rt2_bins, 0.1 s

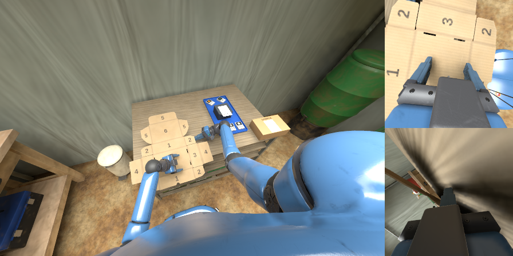R 590 -201 821, 18 82 -55, -41 -44 -80, 0. L 443 -35 825, 28 -56 -78, -94 0 -34, 80. Base. Head -17 52. Camera 100 -22 1607, 59 -18 -79, -29 -96 0

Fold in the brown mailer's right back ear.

0 128 136 128 128 128 128 254 128 128 128 128 128 128 37 128 128 128 128 128
